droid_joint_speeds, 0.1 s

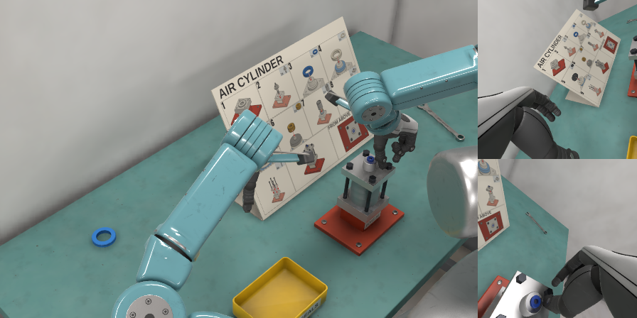R joints 150 10 -118 93 118 -108 155, 495 -132 175, 0 0 -100, 0 -100 0, 9, tips 15 29 124, 15 63 126, 6 44 75. L joints 128 52 -76 113 88 -87 47, 526 191 231, 0 0 -100, -96 28 0, 63, tips 15 -8 125, 21 -86 126, 4 -86 126. Torso joints 152. Base. Camera -159 617 1005, 64 -40 -66, -52 -85 0

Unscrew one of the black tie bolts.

[-0.05, 0.01, -0.03, 0.05, -0.04, 0.06, 0.05, 0.90, 0.000, 0.000, 0.000, 0.000, 0.000, 0.000, 0.000, 0.000, 0.000, 0.00, 0.00, 0.00, 0.00, 0.00, 0.00, 0.00, 0.34, 0.000, 0.000, 0.000, 0.000, 0.000, 0.000, 0.000, 0.000, 0.000, 0.000, 0.000, 0.000, 0.00]
